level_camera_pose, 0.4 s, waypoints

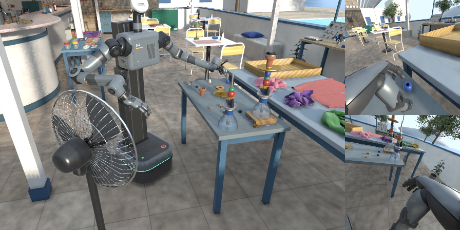R -211 660 1351, 12 94 33, 93 0 -36, 96, tips 17 -17 120, 30 110 121, 6 111 122, -18 111 119. L 490 704 2190, 49 87 -5, -9 -1 -100, 37, tips 17 -10 124, 27 -83 125, 6 -44 75, -13 -40 67. Base. Camera 1492, -1 45 89, 100 1 0
R447665588512594533593500464096t500500500i500500500m500500500r500500500 L623676797549587495491499400037t500500500i500500500m500500500r500500500 B500500500

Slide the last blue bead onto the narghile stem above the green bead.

L625679807550586499498500400038i500499500
